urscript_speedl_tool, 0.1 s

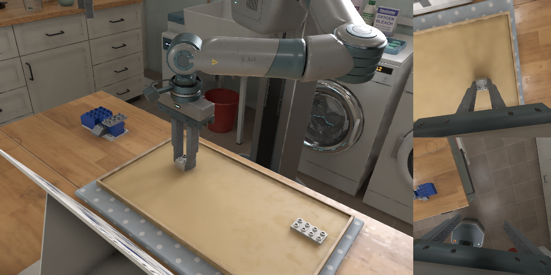R -386 276 1204, 0 100 0, -45 0 89, 128. L -30 491 679, 0 100 0, -74 0 67, 31. Base. Camera 1390, 2 53 85, 100 -4 0

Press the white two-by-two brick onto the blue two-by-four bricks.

speedl(in_tool([0.000, 0.000, 0.000, 0.00, 0.00, 0.00]), a=5) # right
rq_move(0) # right
speedl(in_tool([-0.001, 0.004, -0.048, 0.00, 0.00, 0.00]), a=5) # left
rq_move(219) # left
set_base([0.000, 0.000, 0.00])
